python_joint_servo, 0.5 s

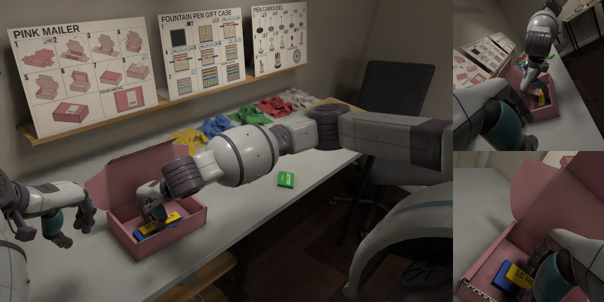R joints 93 21 -91 97 32 -84 83, 732 68 39, -1 -9 -100, 100 -5 0, 28, tips 23 31 153, 30 79 154, 6 79 154. L joints 59 54 -26 98 98 -76 -49, 690 304 180, 6 -16 -98, -29 94 -17, 24, tips 21 -36 153, 30 -80 154, 6 -81 154. Torso joints 477. Base. Camera 109 525 763, 55 -65 -52, -72 -69 10
right.servo_j([1.618, 0.364, -1.591, 1.700, 0.564, -1.464, 1.449])
right.gripper.move(0.028)
right.move_thumb(0.023, 0.031, 0.153)
right.move_index(0.030, 0.079, 0.154)
right.move_middle(0.006, 0.079, 0.154)
left.servo_j([1.028, 0.940, -0.449, 1.708, 1.703, -1.325, -0.863])
left.gripper.move(0.024)
left.move_thumb(0.021, -0.036, 0.153)
left.move_index(0.030, -0.080, 0.154)
left.move_middle(0.006, -0.081, 0.154)
torso.move(0.477)
base.move(0.000, 0.000, 0.000)

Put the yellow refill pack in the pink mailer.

right.servo_j([1.617, 0.362, -1.593, 1.696, 0.565, -1.466, 1.445])
right.gripper.move(0.042)
right.move_thumb(0.022, 0.027, 0.153)
right.move_index(0.030, 0.092, 0.155)
right.move_middle(0.006, 0.087, 0.154)
left.servo_j([1.029, 0.941, -0.449, 1.709, 1.703, -1.325, -0.862])
left.move_middle(0.006, -0.081, 0.155)
